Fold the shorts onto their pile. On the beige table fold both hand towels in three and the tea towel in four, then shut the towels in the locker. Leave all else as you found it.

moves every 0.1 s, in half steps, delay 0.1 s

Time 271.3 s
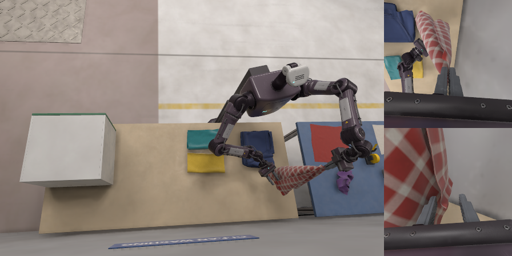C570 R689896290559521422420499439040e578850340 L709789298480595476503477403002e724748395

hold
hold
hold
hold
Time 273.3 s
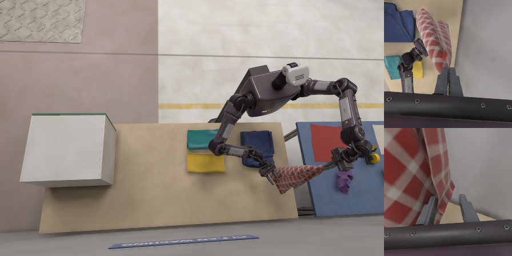C570 R689896291559521422420499439040e578850340 L708789298480595476503476403002e724748395

hold
hold
hold
hold
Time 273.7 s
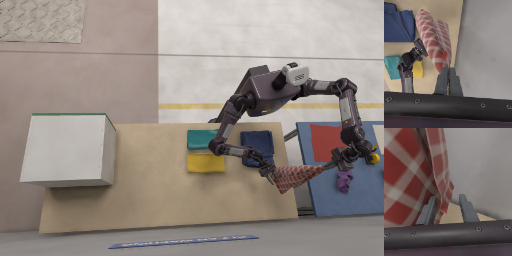C570 R689896291559521422420499439040e578850340 L708789298480595476503476403002e724748395

hold
hold
hold
hold
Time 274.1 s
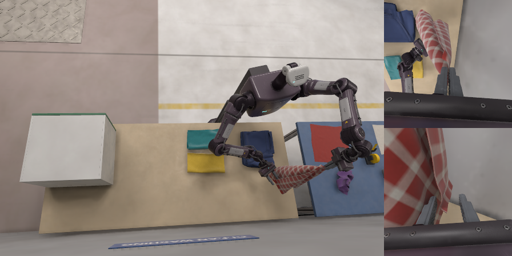C570 R689896291559521422420499439040e578850340 L708789298480595476503476403002e724748395

hold
hold
hold
hold
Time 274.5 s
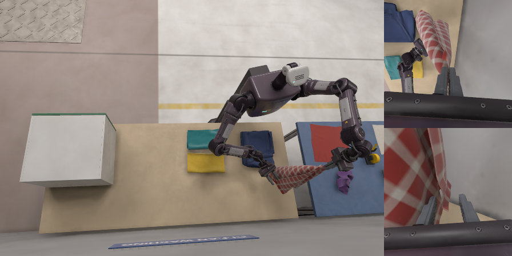C570 R689896291559521422420499439040e578850340 L708789298480595476503476403002e724748395

hold
R500498502500500500491
R502498502500500500483
R502500500
R502500500500500500475
hold
R502498502500500498480
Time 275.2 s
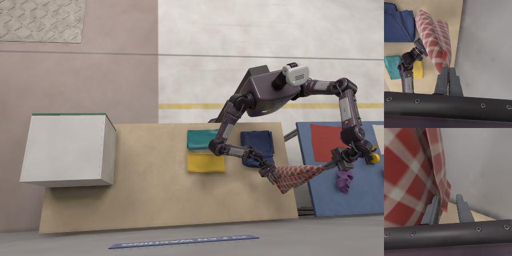C570 R689896290559521422420499439022e578850340 L708789298480595476503476403002e724748395

R504498502
R504500502500500500495
R502500500
hold
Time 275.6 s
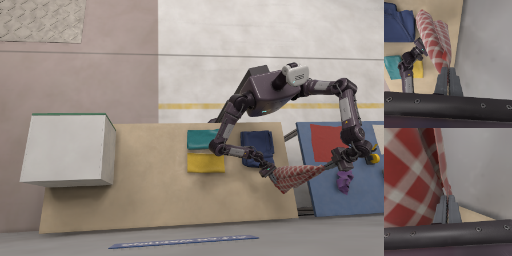C570 R690896290559521422420500439002e579850340 L708789298480595476503476403002e724748395

hold
hold
hold
hold
